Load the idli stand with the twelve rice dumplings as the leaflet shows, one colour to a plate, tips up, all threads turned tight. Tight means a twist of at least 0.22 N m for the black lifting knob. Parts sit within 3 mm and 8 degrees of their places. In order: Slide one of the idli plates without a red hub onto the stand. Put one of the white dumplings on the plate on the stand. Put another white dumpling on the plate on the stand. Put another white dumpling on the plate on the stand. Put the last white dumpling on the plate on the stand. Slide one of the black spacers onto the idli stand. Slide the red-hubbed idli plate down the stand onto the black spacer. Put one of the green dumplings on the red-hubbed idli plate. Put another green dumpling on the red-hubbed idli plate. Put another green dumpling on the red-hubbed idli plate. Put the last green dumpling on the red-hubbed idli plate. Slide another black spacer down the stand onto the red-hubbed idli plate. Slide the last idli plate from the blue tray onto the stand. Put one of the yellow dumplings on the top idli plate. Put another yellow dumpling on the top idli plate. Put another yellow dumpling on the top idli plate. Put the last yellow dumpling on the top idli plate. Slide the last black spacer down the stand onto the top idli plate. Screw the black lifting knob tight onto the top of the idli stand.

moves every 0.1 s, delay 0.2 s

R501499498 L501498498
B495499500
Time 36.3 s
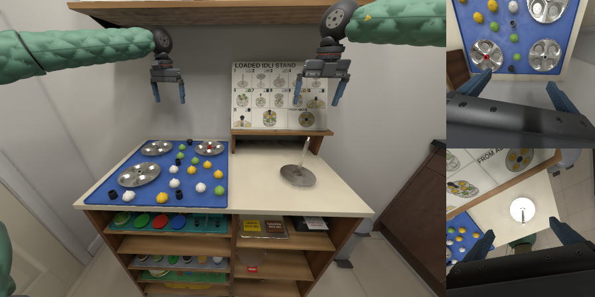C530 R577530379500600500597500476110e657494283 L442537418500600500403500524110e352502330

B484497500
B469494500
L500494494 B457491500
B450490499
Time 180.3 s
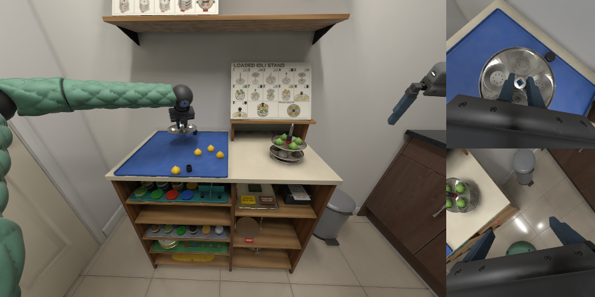C530 R617532332516594530588500452110e687517225 L449571434478582553592500538024e353516339

L547487474500513500500e518489511
L548486475500514500500e521490513
L550486477500514500500e524488514
L551486479500514499500e527488515
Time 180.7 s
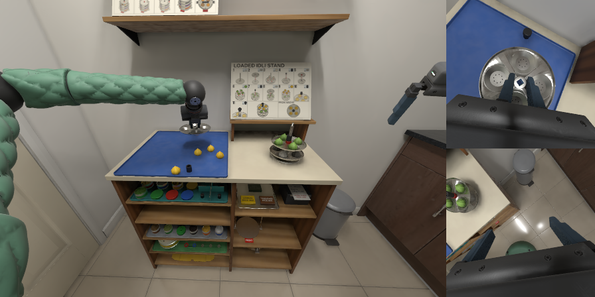C530 R617532332516594530588500452110e687517225 L470566423489582557598501519024e360511343

L552485481500514499500e528488515
L551486483500513500500e531489516
L552486486500513500500e534489517
L553487488500513499500e535490517
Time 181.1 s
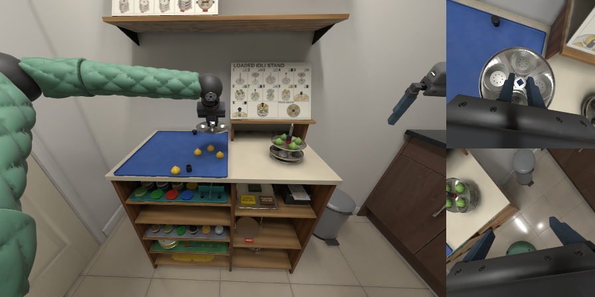C530 R617532332516594530588500452110e687517225 L493560414501582558600501498024e371505348

L553486490500513499500e536492517
L553486492500514500500e538493517
L553486494500514500500e539495516
L554486495500513499500e541496516
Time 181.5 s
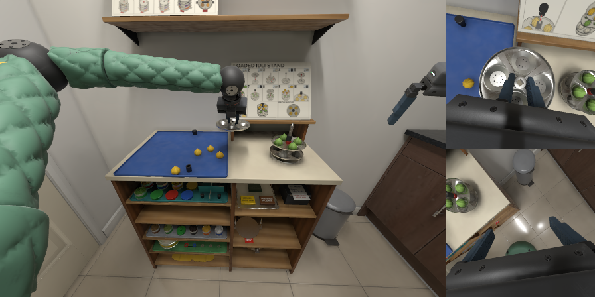C530 R617532332516594530588500452110e687517225 L516555410512582556598501478024e386500354

L553486496500513499500e541498515
L553486496500513499500e542499514
L553486496500513499500e543500514
L553486496501513499500e543501513
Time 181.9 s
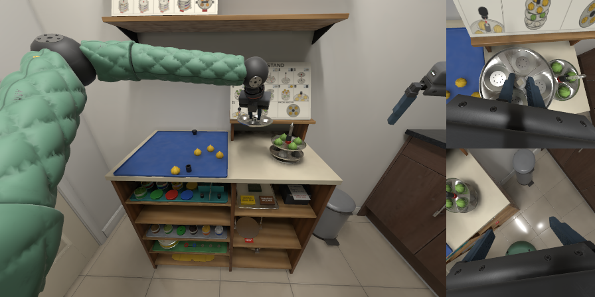C530 R617532331516594530588500452110e687517225 L541550408523582552591500459024e403497360

L553486495501513500500e545503512
L551488495501513500500e544506511
L547492496500512499500e541507510
L537498497500509499500
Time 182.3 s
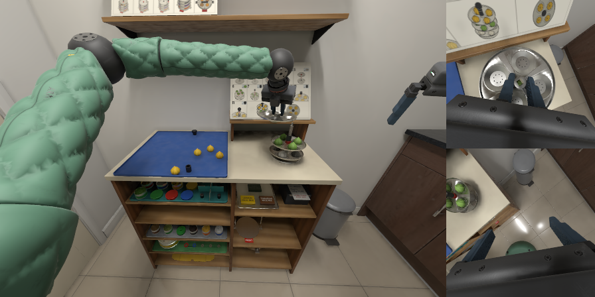C530 R616532331516594530588500452110e686517225 L564545406532582547581501442024e421496364

L521505498500505499500
L507510498
L499510499501501499500
L498507499
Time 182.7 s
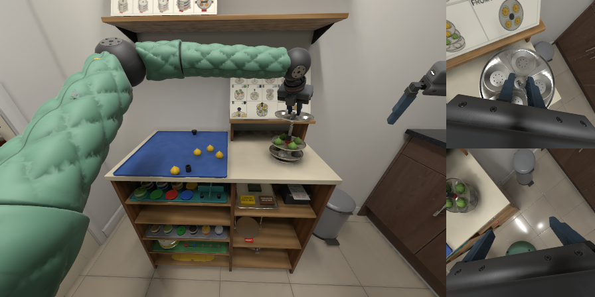C530 R616532331516594530588500452110e686517225 L575547406537582543576500435024e429499366

L498503499500500500500
hold
hold
hold
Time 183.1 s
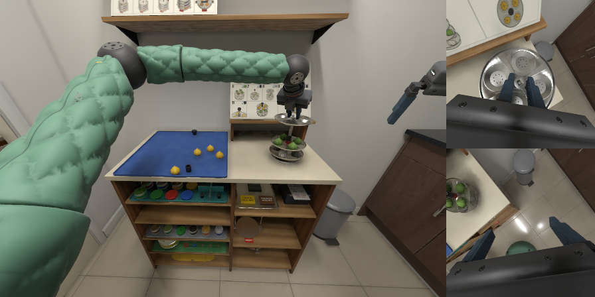C530 R616532331516594530588500452110e686517225 L575549406537582544576500435024e429500367

hold
hold
L498498499
L497497499
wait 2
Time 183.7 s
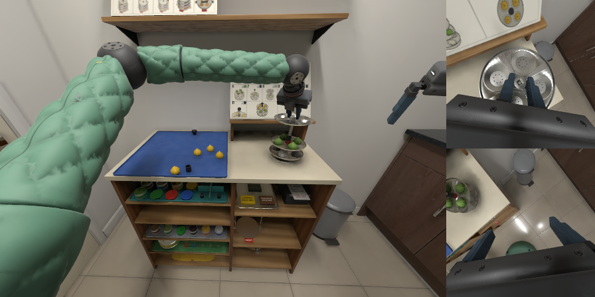C530 R616532331516594530588500452110e686517225 L575549406537582544576500435024e428500366

hold
L500502499
L501506499
L500509499
L499509499e506505503
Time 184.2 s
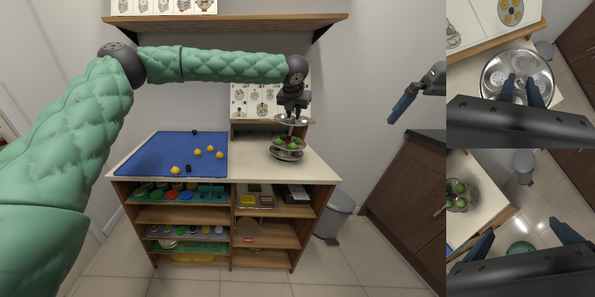C530 R616532331516594530588500452110e686517225 L575551406537582544576500435024e429501367

L499508499
L499505499
L498504499
L498500499
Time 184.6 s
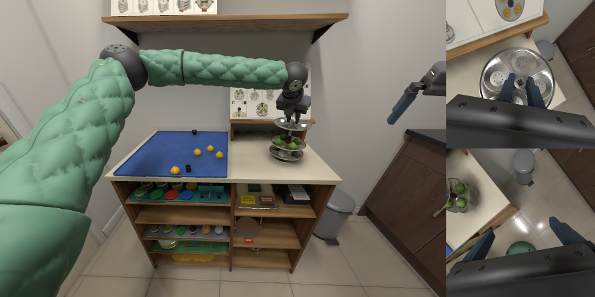C530 R616532331516594530588500452110e686517225 L575555406537582544576500435024e429502367

hold
hold
L498507499
L498516499
L498519499
